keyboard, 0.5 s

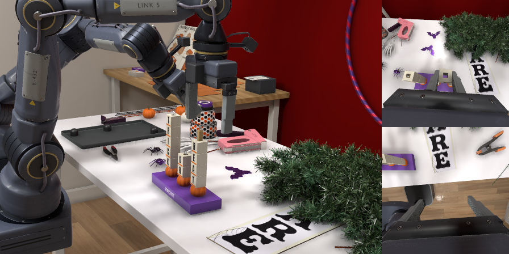R 41 268 996, 0 100 0, 54 0 -84, 110. L 13 317 1292, 56 77 30, 47 0 -88, 29. Base. Camera 571, 1 27 96, 100 -3 0

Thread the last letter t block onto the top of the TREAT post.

L> d15 f1 s30 x6
